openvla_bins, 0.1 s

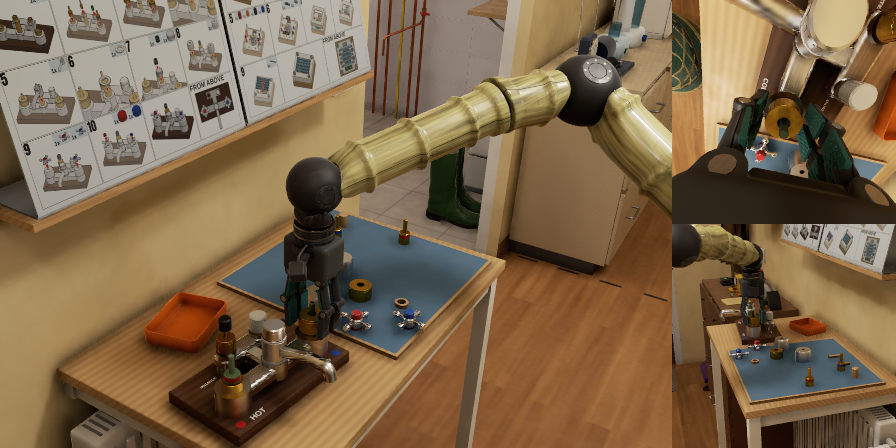R -38 149 1209, -4 89 46, -82 -29 49, 50. Base. Camera 781, 3 -89 -46

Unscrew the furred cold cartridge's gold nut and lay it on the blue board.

127 128 128 128 126 127 65 128 128 128
